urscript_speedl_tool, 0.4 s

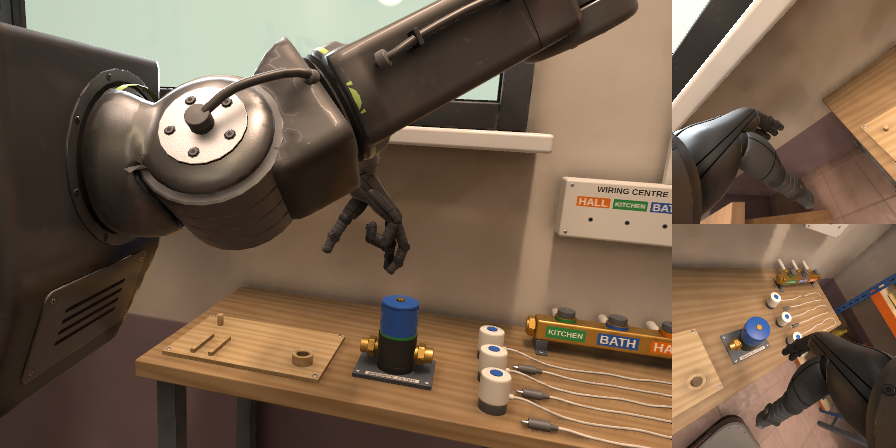R 43 183 675, -28 96 -4, 95 28 15, 80, tips 12 -7 104, 20 85 105, 5 86 105, -8 34 55, -18 33 50. L -370 128 874, 0 100 0, -15 0 -99, 81, tips 13 10 103, 18 -89 104, 3 -90 105, -11 -90 102, -24 -88 86. Base. Camera 387, 1 20 98, 100 -5 0

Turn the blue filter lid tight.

halt
